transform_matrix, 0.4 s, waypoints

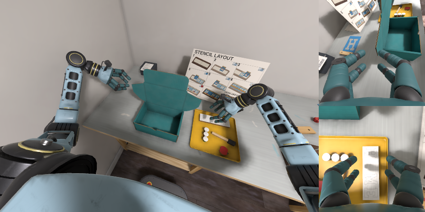R 554 -160 68, -2 48 -88, 100 4 0, 64, tips 19 -40 131, 19 40 131, -19 40 131, -19 -40 131. L 499 342 198, 35 -72 -61, -94 -27 -22, 27, tips 19 22 131, 19 -22 131, -19 -22 131, -19 22 131. Base. Camera 126 25 568, 59 20 -78, 32 -95 0
right matrix: -0.032 0.999 -0.021 0.554 0.877 0.038 0.479 -0.160 0.479 -0.003 -0.878 0.068; gripper: 0.064; thumb: 0.019 -0.040 0.131; index: 0.019 0.040 0.131; middle: -0.019 0.040 0.131; ring: -0.019 -0.040 0.131
left matrix: 0.004 -0.938 0.346 0.499 -0.645 -0.267 -0.716 0.342 0.764 -0.221 -0.606 0.198; gripper: 0.027; thumb: 0.019 0.022 0.131; index: 0.019 -0.022 0.131; middle: -0.019 -0.022 0.131; ring: -0.019 0.022 0.131
base: 0.000 0.000 0.000

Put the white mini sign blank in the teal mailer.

right matrix: -0.040 0.999 -0.026 0.552 0.877 0.048 0.478 -0.163 0.479 -0.004 -0.878 0.018
left matrix: 0.004 -0.938 0.346 0.499 -0.645 -0.267 -0.716 0.342 0.764 -0.221 -0.606 0.199; gripper: 0.028; thumb: 0.019 0.021 0.131
